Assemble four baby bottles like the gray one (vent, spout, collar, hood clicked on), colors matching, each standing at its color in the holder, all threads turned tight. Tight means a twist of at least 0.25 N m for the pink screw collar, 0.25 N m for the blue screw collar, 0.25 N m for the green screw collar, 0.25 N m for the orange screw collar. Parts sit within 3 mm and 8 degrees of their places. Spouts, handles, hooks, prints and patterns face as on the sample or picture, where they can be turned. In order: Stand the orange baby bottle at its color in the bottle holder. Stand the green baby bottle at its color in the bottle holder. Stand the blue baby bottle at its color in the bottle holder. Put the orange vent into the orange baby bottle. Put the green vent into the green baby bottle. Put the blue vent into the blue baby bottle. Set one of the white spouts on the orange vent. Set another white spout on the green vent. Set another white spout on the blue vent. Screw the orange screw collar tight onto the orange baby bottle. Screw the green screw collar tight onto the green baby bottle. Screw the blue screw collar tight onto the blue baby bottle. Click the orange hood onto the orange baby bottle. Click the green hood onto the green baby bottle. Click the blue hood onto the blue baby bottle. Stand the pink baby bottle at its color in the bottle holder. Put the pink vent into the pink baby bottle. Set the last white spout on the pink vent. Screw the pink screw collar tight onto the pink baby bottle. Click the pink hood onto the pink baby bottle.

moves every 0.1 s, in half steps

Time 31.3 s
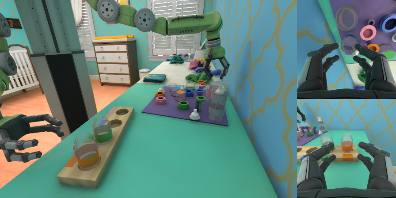C524 R429557325598514484484500401061t518462647i518538647m482538647r482462647e340520401 L585552431521598497422518560040t518528646i518472647m482472647r482527646e495483442

L497522502t500496500i500505500m500505500r500495500
L496520500i500505500m500505500
Lt500496500i500505500m500505500r500495500
Lt500496500i500505500m500505500r500495500
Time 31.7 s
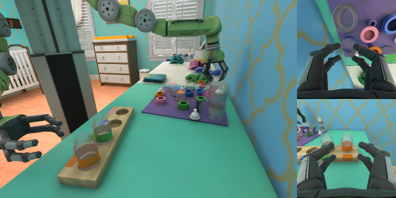C524 R429557325598514484484500401061t518462647i518538647m482538647r482462647e340520401 L585555431521598497422518560031t518524646i518477647m482477647r482522646e496483442

Li500505500m500505500r500495500
Lt500499501i500505500m500501500r500499500
Lt500498499i500505498m500505498r500496498
Lt500493498i500510496m500512496r500489496
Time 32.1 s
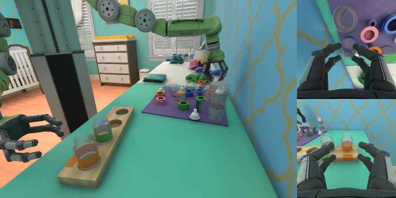C524 R429557325598514484484500401061t518462647i518538647m482538647r482462647e340520401 L585555431521598497422518560027t518523647i518480647m482479647r482521646e496483442

Lt500488496i500516494m500517494r500483494
Lt500488496
Li500514495
hold
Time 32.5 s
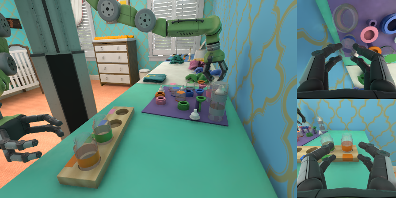C524 R429557325598514484484500401061t518462647i518538647m482538647r482462647e340520401 L585555431521598497422518560025t519522646i518482646m482481646r482519646e496483442

L498494501m500514495
L497476502
L496450500
L496422500
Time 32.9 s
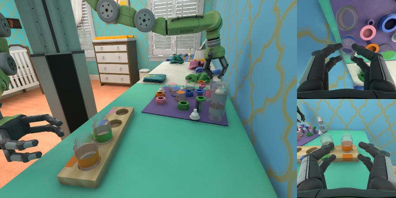C524 R429557325598514484484500401061t518462647i518538647m482538647r482462647e340520401 L585551431521598497422518560022t519520646i518482646m482482646r482519646e495483442

L494402499
L489392498501502502500e501474497
L480394491501506502500e498480494
L453420476501514502500
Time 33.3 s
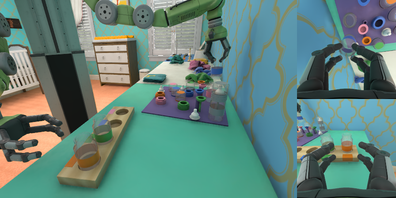C524 R429557325598514484484500401061t518462647i518538647m482538647r482462647e340520401 L582527429521598497424518562022t519520646i518482646m482482646r482519646e494480442

L423454462501520502500
L405484452499526503500
L401496450499528503500
L400506448499528503500
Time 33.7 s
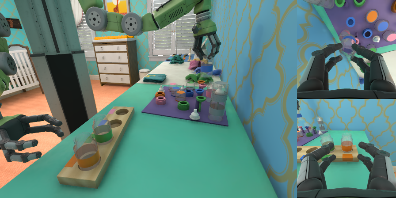C524 R429557324598514484484500401061t518462647i518538647m482538647r482462647e340520401 L563524419520598494436518575022t519520646i518482646m482482646r482519646e481487439

L402512449500528504500
L403516446500530504500
L404516443499530503500
L404518440499528503500
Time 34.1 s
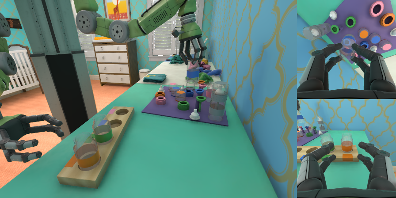C524 R429557325598514484484500401061t518462647i518538647m482538647r482462647e340520401 L544527408518598490453517587022t519520646i518482646m482482646r482519646e466494438

L404518440501528502500r500484494
L406518439499528503500
L406520439499530503500e447522496
L406520439500530504500e450522497
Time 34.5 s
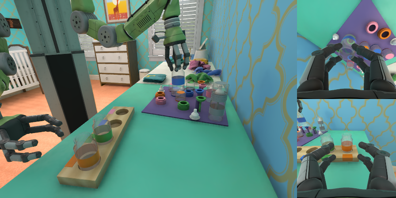C524 R429557325598514484484500401061t518462647i518538647m482538647r482462647e340520401 L527531397515598488469517594022t519520646i518482646m482482646r482519646e454498437

L407520437501528502500e453518497
L408516438499528503500e455512501
Re501498497 L406518439499528503500e461514499
L406518439499530503500
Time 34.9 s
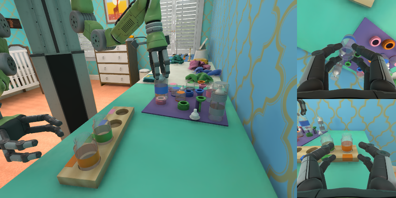C524 R429557324598514484484500401061t518462647i518538647m482538647r482462647e340521401 L506535382511598485490516598022t519520646i518482646m482482646r482519646e444502437

L409520440501530502500
L407518441501528502500
L406518444499528503500
L402518449499528503500
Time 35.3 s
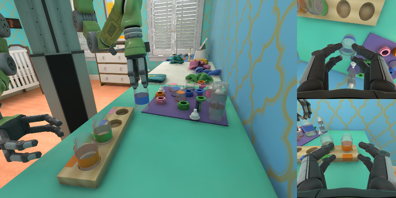C524 R429557324598514484484500401061t518462647i518538647m482538647r482462647e340520401 L486539370508598484511515598022t519520646i518482646m482482646r482519646e438504437

L401518457499528503500
L402516473498526501500
L408516490498524501500
L426516500499520503500
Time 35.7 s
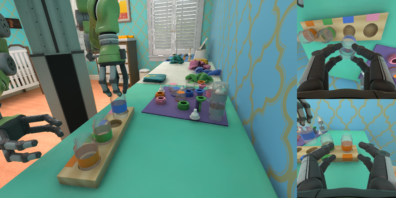C524 R429557324598514484484500401061t518462647i518538647m482538647r482462647e340520401 L468542365505598483527515595022t519520646i518482646m482482646r482519646e432506440

Re502498499 L451516501501514502500e489514512
L475510502
hold
hold
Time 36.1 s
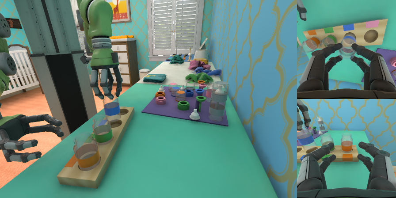C524 R429557324598514484484500401061t518462647i518538647m482538647r482462647e340520401 L462545365503599484532514593022t519520646i518482646m482482646r482519646e430507442

hold
hold
L499504498
L500512496503500501500
L501522497
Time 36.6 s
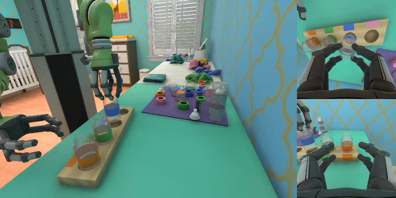C524 R429557325598514484484500401061t518462647i518538647m482538647r482462647e340520401 L462546364503599484532514594022t519520646i518482646m482482646r482519646e430507441

L500532500502500499500
L499532503
L499528503
L499522503
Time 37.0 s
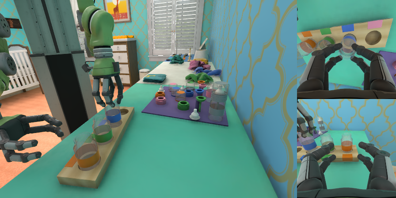C524 R429557324598514484484500401061t518462647i518538647m482538647r482462647e340520401 L462552364503599485533513594022t519520646i518482646m482482646r482519646e430510442

L499518503i501514495m501513496r501484494
hold
L498502501
Li501514495m501513495r501484494
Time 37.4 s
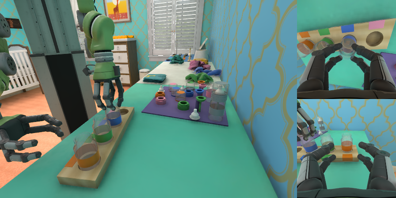C524 R429557324598514484484500401061t518462647i518538647m482538647r482462647e340520401 L462555364503599485532513594022t519520646i518482646m482482646r482519646e430510442

Li501514495m501513495r501484494
Lt500493498i501510497m501510497r501488496
L499498503t500498499i500504499m500503499r500496499
L499496503t500501500i500499500m500499500r500501500
Lt500501500i500499500m500499500r500501500
L500496500t500502500i500498500m500498500r500501500
Lt500502500i500498500m500498500r500502500
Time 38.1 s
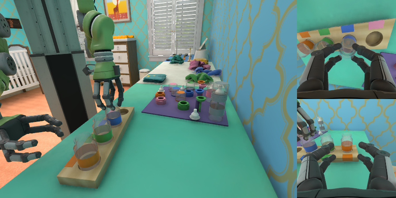C524 R429557324598514484484500401061t518462647i518538647m482538647r482462647e340520401 L462555364503599485532513594025t519521646i518480646m482480646r482521646e430510442

Lt500506500i500494500m500493500r500506500
Li500493500m500493500r500507500
Lt500504501m500495500r500505500
L498496501i500497500r500502500
